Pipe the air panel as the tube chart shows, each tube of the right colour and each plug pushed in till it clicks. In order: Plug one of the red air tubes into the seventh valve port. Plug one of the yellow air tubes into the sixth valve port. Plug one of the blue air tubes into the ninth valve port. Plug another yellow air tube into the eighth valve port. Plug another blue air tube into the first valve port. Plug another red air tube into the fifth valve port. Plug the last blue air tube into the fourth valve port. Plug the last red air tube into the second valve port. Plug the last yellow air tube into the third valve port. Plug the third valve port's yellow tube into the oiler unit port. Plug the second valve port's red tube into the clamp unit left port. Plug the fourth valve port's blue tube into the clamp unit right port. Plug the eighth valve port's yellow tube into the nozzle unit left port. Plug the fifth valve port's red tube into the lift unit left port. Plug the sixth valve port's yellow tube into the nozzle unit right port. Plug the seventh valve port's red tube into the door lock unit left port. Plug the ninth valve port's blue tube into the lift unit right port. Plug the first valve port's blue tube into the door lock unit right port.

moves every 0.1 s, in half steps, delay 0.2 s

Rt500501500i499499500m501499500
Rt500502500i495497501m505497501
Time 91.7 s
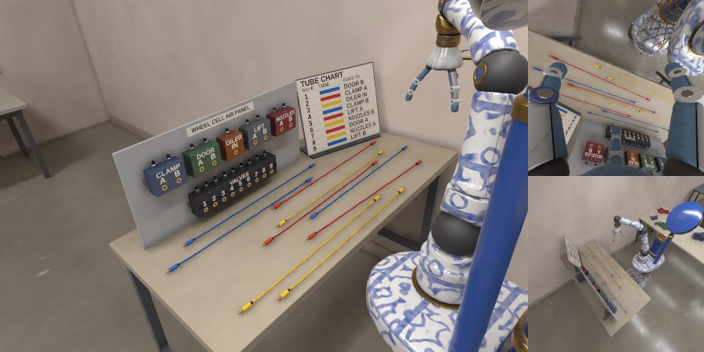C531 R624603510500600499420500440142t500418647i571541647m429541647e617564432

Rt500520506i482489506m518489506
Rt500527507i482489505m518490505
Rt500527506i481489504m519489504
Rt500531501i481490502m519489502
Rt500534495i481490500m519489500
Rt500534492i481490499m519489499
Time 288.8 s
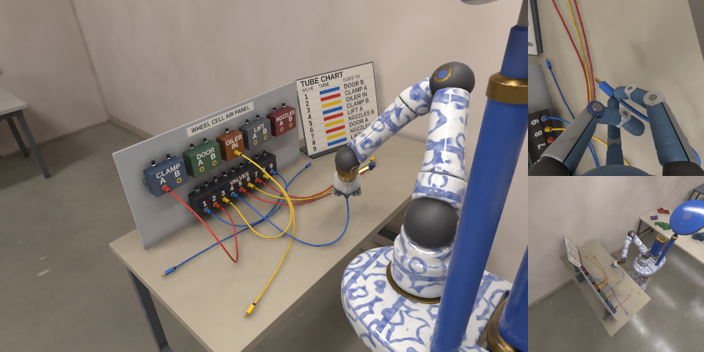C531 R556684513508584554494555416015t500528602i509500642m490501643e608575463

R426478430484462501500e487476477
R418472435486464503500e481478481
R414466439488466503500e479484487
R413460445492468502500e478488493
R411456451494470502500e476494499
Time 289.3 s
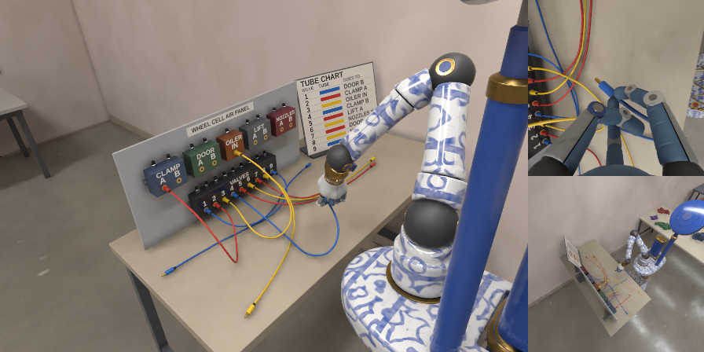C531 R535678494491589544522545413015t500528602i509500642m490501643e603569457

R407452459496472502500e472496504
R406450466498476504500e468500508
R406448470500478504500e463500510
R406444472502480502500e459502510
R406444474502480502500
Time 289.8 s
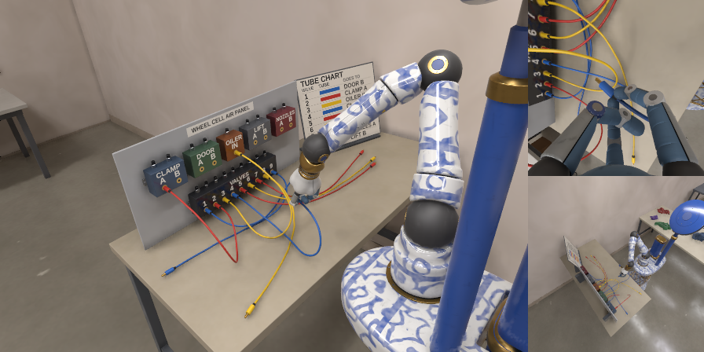C531 R511665484480590539541544420015t500528602i509500642m490501643e594567458

R408444473502480504500
R408444475502480504500
R408446475504480504500
R403452482504482504500
R401458490504484506500e435520520
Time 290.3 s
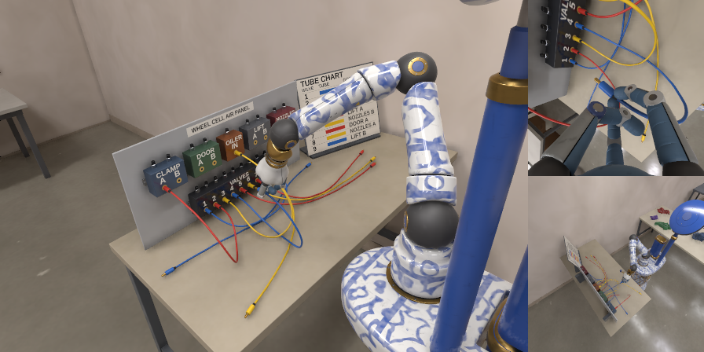C531 R488651477472589537553546429015t500528602i509500642m490501643e584568460

R396470504504486506500
R395482518504490506500
R396496530504496508500
R398506538506498508500
R402510544506500508500
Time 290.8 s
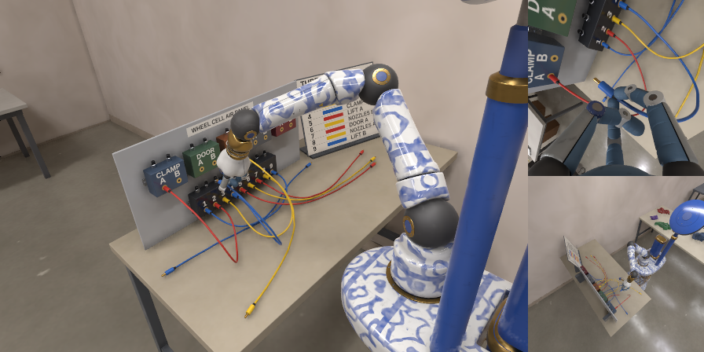C531 R460643478466587536560550438015t500528602i509501642m490501643e564574464

R408510542506500508500
R430508532e444544503
R451506523504500506500
R477504515
hold
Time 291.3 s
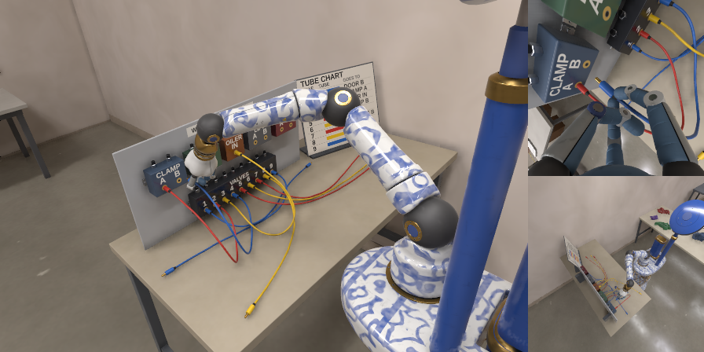C531 R436646487462584539559554440015t500528602i509501642m490501643e542588466

hold
R500498500
hold
R498502502
R491514511
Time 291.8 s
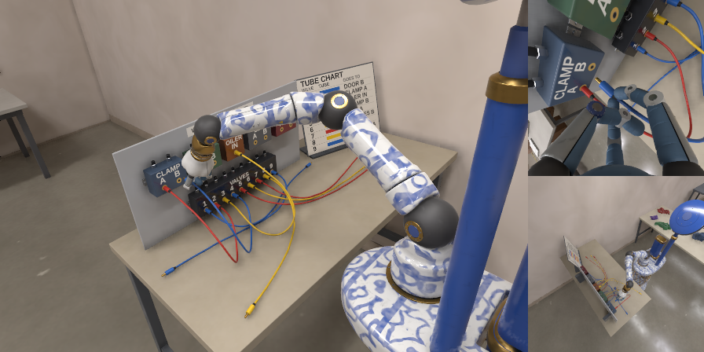C531 R435647488461583540558556440015t500528602i509501642m490501643e541588466

R483526519500500502500
R477526523
R479514521
R489506513
hold
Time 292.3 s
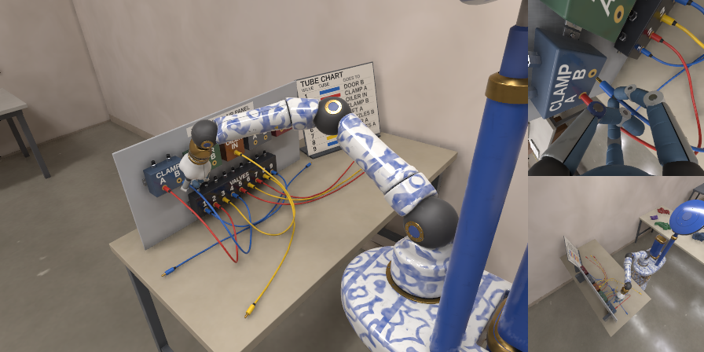C531 R431651492461583540558556440015t500528602i509501642m490501643e538592467

hold
hold
hold
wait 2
R498502500504500502500
R496502500506500504500
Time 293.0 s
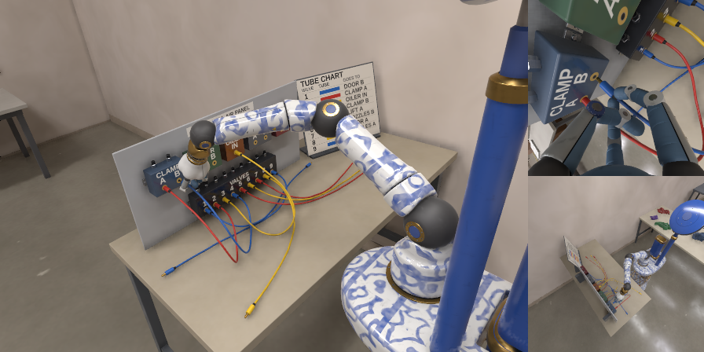C531 R431652493461583540557556440015t500528603i509501642m490501643e537594467

R494500502
R494500506500500502500
R492500508
R492498508
R491496511
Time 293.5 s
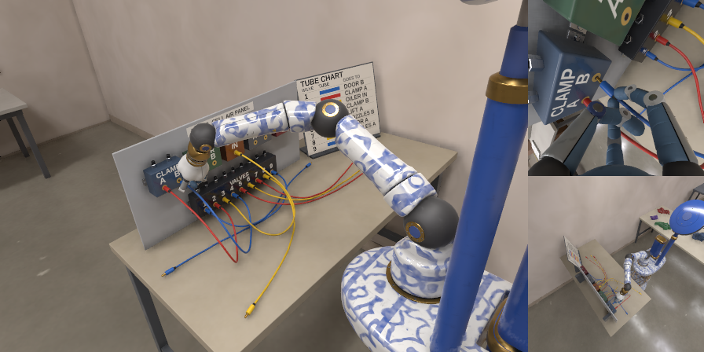C531 R429652494459581542556559442015t500528602i509501642m490501643e536594466

R485494515
R481494519
R479494521
R479496523i486493492m513493492
R479502523t500500498i486491492m513491492
